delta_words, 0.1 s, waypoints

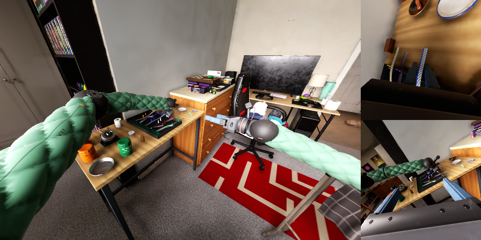R 164 274 522, -73 7 68, 67 29 68, 110. L -124 466 974, -21 69 70, 62 64 -45, 21. Camera 1337, 0 49 87, 100 0 0

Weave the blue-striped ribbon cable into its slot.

R right 1 up 1 near 1 tipaway 0 L right 1 up 2 tipaway 0 close 3
